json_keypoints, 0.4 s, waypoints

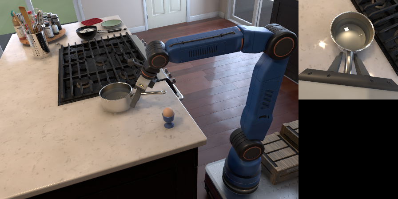R 810 -217 947, 38 -27 -88, -56 -83 1, 46. Camera 954 718 1603, -18 -80 -57, -95 29 -10
{"arm": {"points": [763.9, -185.1, 1053.0, 828.1, -189.8, 946.5, 791.5, -244.5, 947.2]}}

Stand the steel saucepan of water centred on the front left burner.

{"arm": {"points": [765.7, -185.8, 1049.6, 830.0, -190.6, 943.2, 793.5, -245.3, 943.9]}}
